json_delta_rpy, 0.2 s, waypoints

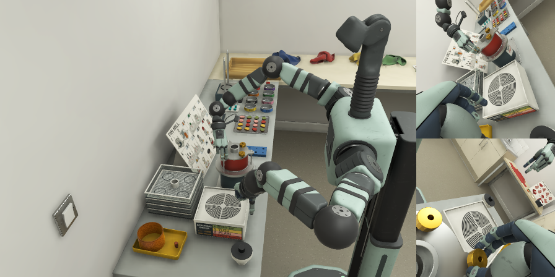R 528 -164 216, 0 -1 -100, -26 97 -1, 19, tips 12 22 104, 21 53 105, 5 53 105, -8 36 47. L 389 197 294, 0 0 -100, -49 87 0, 41, tips 13 -2 104, 12 -76 106, 5 -37 63, -8 -34 56. Base. Camera 303 1048 1118, 19 -81 -55, -98 -20 -5

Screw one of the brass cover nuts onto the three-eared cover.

{"right": {"position": {"x": -0.1, "y": 1.1, "z": -1.5}, "rotation": {"roll": 0.1, "pitch": -0.5, "yaw": -28.0}, "grip": 0.05, "thumb": {"thumb_x": 2.5, "thumb_y": 20.0, "thumb_z": -6.4}, "index": {"index_x": -1.9, "index_y": -8.9, "index_z": -2.8}, "middle": {"middle_x": -0.2, "middle_y": -7.8, "middle_z": -2.9}, "ring": {"ring_x": 0.0, "ring_y": 0.1, "ring_z": 0.0}}, "left": {"position": {"x": 0.0, "y": 0.4, "z": 0.0}, "thumb": {"thumb_x": -0.4, "thumb_y": -0.1, "thumb_z": -0.4}, "index": {"index_x": 0.1, "index_y": 0.5, "index_z": 0.0}, "middle": {"middle_x": 0.0, "middle_y": 0.0, "middle_z": 0.7}, "ring": {"ring_x": 0.0, "ring_y": 0.0, "ring_z": -0.7}}}
